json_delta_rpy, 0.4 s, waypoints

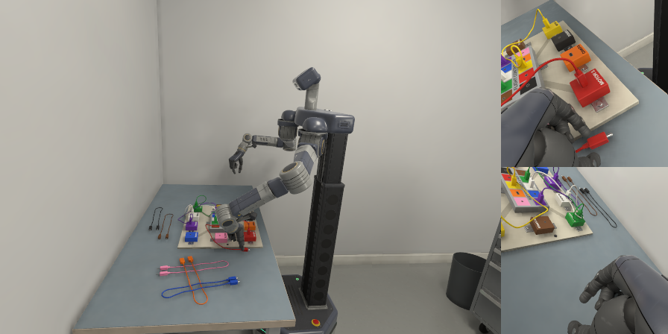R 359 -370 964, -8 11 -99, 82 57 0, 13, tips 15 27 124, 15 67 125, 6 44 74, -10 40 66, -21 39 60. L 377 308 834, -28 3 -96, 10 99 0, 11, tips 15 -28 124, 16 -65 126, 6 -43 74, -10 -40 66, -21 -39 60. Base. Camera 499 1340 1485, -13 -95 -27, -99 12 5

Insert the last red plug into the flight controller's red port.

{"right": {"position": {"x": 0.1, "y": -0.1, "z": -0.2}, "thumb": {"thumb_x": 0.2, "thumb_y": -0.4, "thumb_z": -0.3}, "index": {"index_x": -0.1, "index_y": -0.4, "index_z": 0.0}, "middle": {"middle_x": -0.1, "middle_y": -0.7, "middle_z": -0.7}, "ring": {"ring_x": 0.0, "ring_y": 0.0, "ring_z": -0.2}, "little": {"little_x": 0.3, "little_y": 0.1, "little_z": -0.5}}, "left": {"position": {"x": -2.9, "y": -1.3, "z": -20.3}, "rotation": {"roll": 0.0, "pitch": 0.1, "yaw": -1.0}, "grip": 0.12, "thumb": {"thumb_x": 0.1, "thumb_y": 0.1, "thumb_z": 0.0}, "index": {"index_x": -0.1, "index_y": 0.2, "index_z": 0.0}, "middle": {"middle_x": -0.2, "middle_y": -0.2, "middle_z": -0.6}, "ring": {"ring_x": 0.0, "ring_y": 0.0, "ring_z": -0.1}, "little": {"little_x": 0.2, "little_y": 0.1, "little_z": 0.1}}, "base": {"forward": 0.1, "left": -0.1, "turn_left": 0.0}}
